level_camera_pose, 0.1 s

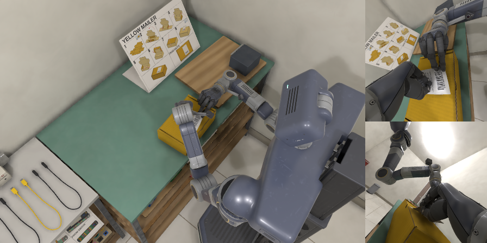R 83 1146 754, -58 48 -66, -22 -87 -44, 0, tips 15 37 123, 24 47 124, 6 50 124, -10 43 56, -22 42 51. L 21 1155 738, 0 100 0, -5 0 -100, 0, tips 13 -40 122, 22 -49 125, 4 -50 125, -12 -51 122, -27 -53 109. Base. Camera 2039, 0 85 53, 100 0 0
R521786439442548434478413456000t500500500i500500500m500500500r500500500l500500500 L505789434500600500495500400000t500500500i500500500m500500500r500500500l500500500 B500500500

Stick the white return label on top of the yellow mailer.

R521787439442548434478413456000t500507497i498496498m499498498 L505791435500600500495500400000t501499500i500498501l500499500
